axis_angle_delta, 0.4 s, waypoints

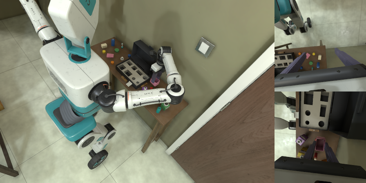R 497 -204 99, 0 0 -100, 100 -8 0, 39. L 341 389 262, 0 0 -100, 0 100 0, 128. Base. Camera -204 -559 980, 48 33 -81, 71 -69 14

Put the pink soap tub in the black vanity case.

right position: -4.6 13.9 -0.2; rotation: 0.32 0.00 0.95 1.0; gripper: 2.9
left position: 0.0 0.0 0.0
base: 0.0 0.0 0.0
